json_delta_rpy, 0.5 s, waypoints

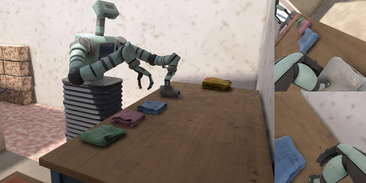R 546 -304 947, 0 0 -100, 99 15 0, 32, tips 13 17 105, 18 62 105, 4 61 105. L 558 56 866, 0 14 -99, -1 99 14, 8, tips 12 -26 105, 17 -47 105, 3 -47 105. Base. Camera 1004 -1350 1214, -42 87 -25, 90 44 1

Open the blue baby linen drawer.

{"right": {"position": {"x": 0.1, "y": 0.0, "z": -0.9}, "rotation": {"roll": -0.1, "pitch": 0.0, "yaw": 0.0}, "thumb": {"thumb_x": 0.1, "thumb_y": -0.1, "thumb_z": 0.0}, "index": {"index_x": -0.3, "index_y": 0.0, "index_z": 0.2}, "middle": {"middle_x": 0.1, "middle_y": -0.2, "middle_z": -0.3}}, "left": {"position": {"x": 0.0, "y": 19.1, "z": 53.1}, "rotation": {"roll": -1.8, "pitch": -0.1, "yaw": 0.0}, "grip": 0.00, "thumb": {"thumb_x": 1.1, "thumb_y": -8.3, "thumb_z": -1.2}, "index": {"index_x": -0.3, "index_y": 5.4, "index_z": -0.7}, "middle": {"middle_x": 0.2, "middle_y": 2.5, "middle_z": -1.0}}, "base": {"forward": 0.0, "left": -0.1, "turn_left": 0.0}}
